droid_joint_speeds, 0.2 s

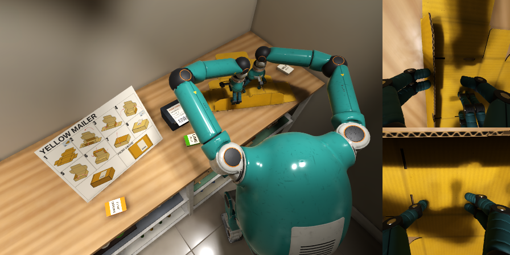R joints 126 47 -87 84 101 -83 -27, 570 -59 18, 1 1 -100, 0 100 1, 71, tips 0 -45 145, 12 43 146, -12 43 146. L joints 139 56 -99 106 -77 73 75, 510 69 52, 12 -1 -99, 99 -3 12, 50, tips 0 33 129, 12 -34 131, -12 -34 131. Torso joints 325. Base. Camera -214 411 976, 52 -9 -85, -17 -98 0

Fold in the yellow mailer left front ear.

[0.00, 0.00, 0.00, 0.00, 0.00, 0.00, 0.00, 0.44, 0.000, 0.000, 0.000, 0.000, 0.000, 0.000, 0.000, 0.000, 0.000, -0.13, -0.10, -0.02, -0.35, 0.03, 0.00, -0.32, 0.64, 0.000, 0.000, 0.000, 0.000, 0.009, -0.005, 0.000, 0.000, 0.000, 0.002, 0.000, 0.000, 0.00]
